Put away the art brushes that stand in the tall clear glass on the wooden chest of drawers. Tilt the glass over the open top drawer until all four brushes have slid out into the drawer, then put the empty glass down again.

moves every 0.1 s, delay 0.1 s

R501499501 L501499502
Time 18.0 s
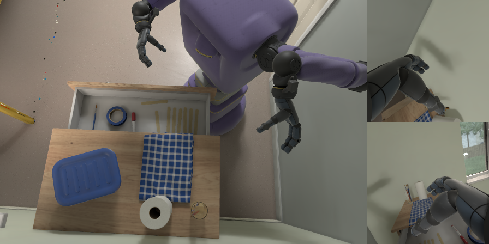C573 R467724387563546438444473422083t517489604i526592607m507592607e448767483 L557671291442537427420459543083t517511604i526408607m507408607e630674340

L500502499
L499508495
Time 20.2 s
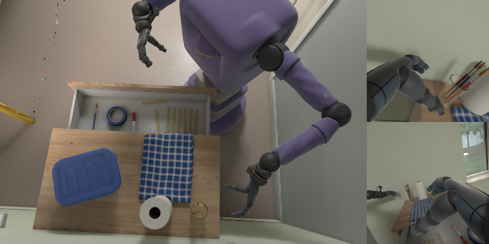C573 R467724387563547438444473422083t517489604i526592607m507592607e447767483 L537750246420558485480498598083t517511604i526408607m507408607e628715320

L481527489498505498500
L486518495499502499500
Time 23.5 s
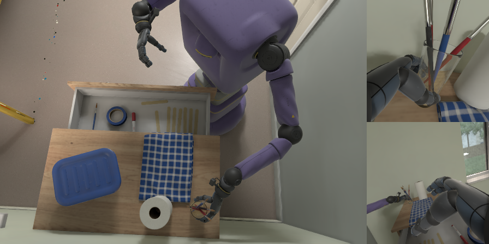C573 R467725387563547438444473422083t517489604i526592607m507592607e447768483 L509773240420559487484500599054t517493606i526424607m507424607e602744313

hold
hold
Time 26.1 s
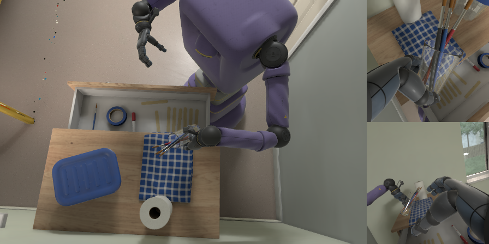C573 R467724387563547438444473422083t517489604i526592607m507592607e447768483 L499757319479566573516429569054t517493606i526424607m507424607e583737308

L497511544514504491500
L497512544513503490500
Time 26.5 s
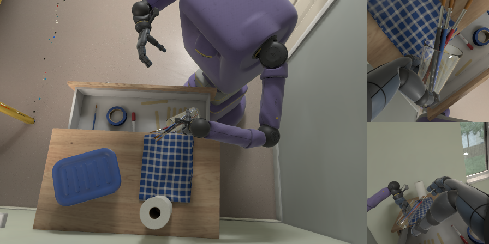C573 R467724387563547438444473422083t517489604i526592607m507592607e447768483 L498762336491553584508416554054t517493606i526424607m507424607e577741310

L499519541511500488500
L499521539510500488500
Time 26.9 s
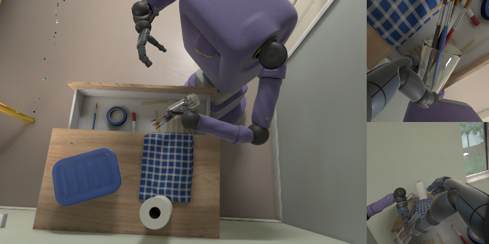C573 R467724387563547438444473422083t517489604i526592607m507592607e447767483 L497771354500539592492408539054t517493606i526424607m507424607e569749313

L501514518502500497500
L501508510
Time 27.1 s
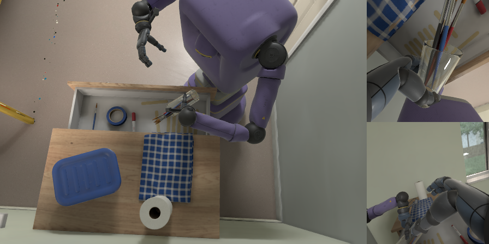C573 R467724387563547438444473422083t517489604i526592607m507592607e447768483 L497776361502535594487407535054t517493606i526424607m507424607e567753316

L501503504
hold
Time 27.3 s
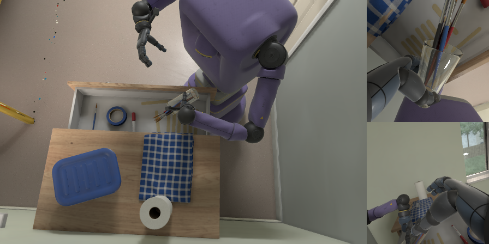C573 R467724387563546438444473422083t517489604i526592607m507592607e447767483 L497778362502535594487407535054t517493606i526424607m507424607e567753316

hold
hold
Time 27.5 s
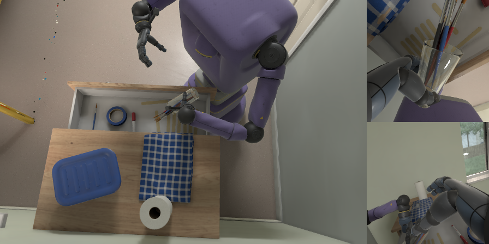C573 R467724387563546438444473422083t517489604i526592607m507592607e447767483 L497778363502535594487407535054t517493606i526424607m507424607e567753316

hold
hold
L501498500
L501499500
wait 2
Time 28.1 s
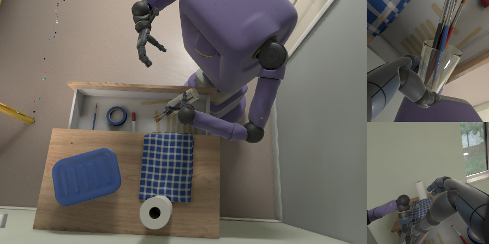C573 R467725387563546438444473422083t517489604i526592607m507592607e447768483 L497778363502535594487407535054t517493606i526424607m507424607e567753316

hold
L500499500502500497500
L500501500504500495500
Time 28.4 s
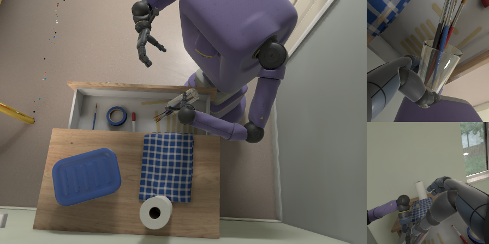C573 R467724387563546438444473422083t517489604i526592607m507592607e447768483 L497778362502535594487407535054t517493606i526424607m507424607e567753316

L499506500505500494500
L500512500505500493500
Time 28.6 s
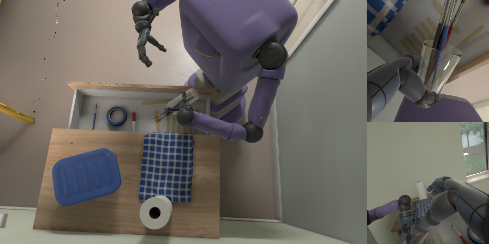C573 R467724387563546438444473422083t517489604i526592607m507592607e447768483 L497779362504531595482407531054t517493606i526424607m507424607e566754317

L500515500505500493500
L499516500505500493500
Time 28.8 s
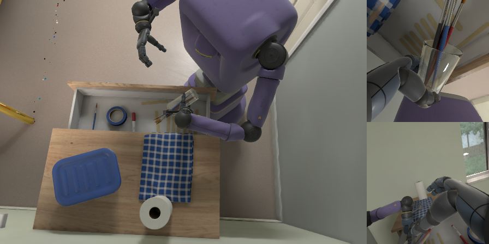C573 R467725387563546438444473422083t517489604i526592607m507592607e447768483 L497782362506527596477407527054t517493606i526424607m507424607e564756318

L499515499505500493500
L499513499506500494500
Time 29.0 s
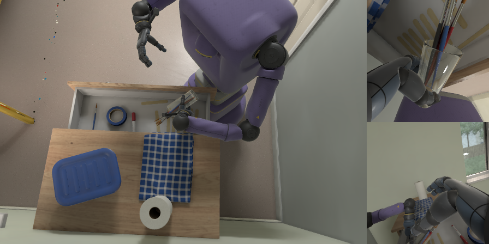C573 R467724387563547438444473422083t517489604i526592607m507592607e447768483 L496786362507523597472407524054t517493606i526424607m507424607e563757320

L499508499505500494500e490501504
L499503500504500493500e489496502
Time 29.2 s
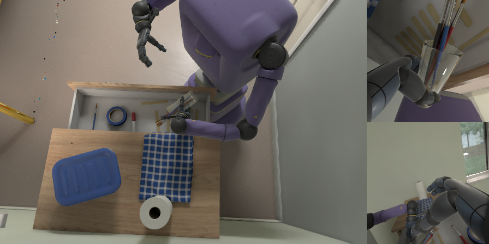C573 R467724387563546438444473422083t517489604i526592607m507592607e447768483 L496788362508519598469407520054t517493606i526424607m507424607e562758320

L498497499505500493500
L497494498505500494500e488494502
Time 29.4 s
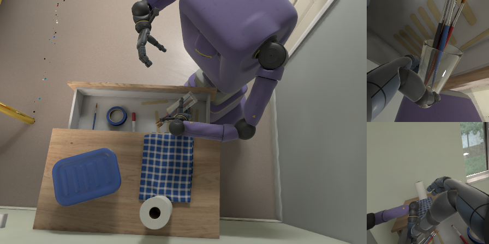C573 R467724387563547438444473422083t517489604i526592607m507592607e447767483 L495790361509515598464408517054t517493606i526424607m507424607e560757321

L497493498504500494500e488492501
L498493499504500494500e489493501
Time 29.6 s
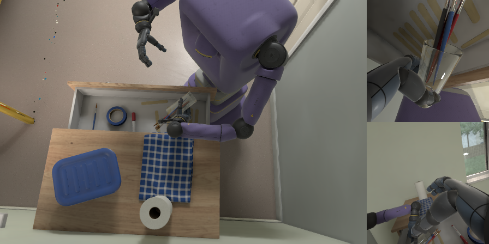C573 R467724387563546438444473422083t517489604i526592607m507592607e448767483 L495789361509510599459410513054t517493606i526424607m507424607e557756321

L500494499505500494500e491494501
L502493500505499494500e494495500
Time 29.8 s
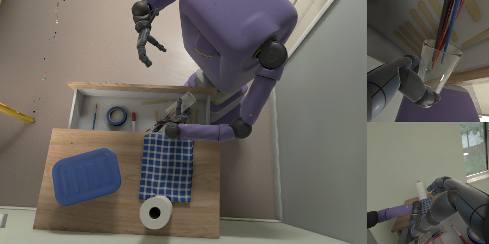C573 R467725387563546438444473422083t517489604i526592607m507592607e448767483 L494787360510507599455412510054t517493606i526424607m507424607e555755321

L508492503505498494500e501495497
L514492505505497494500e509495493
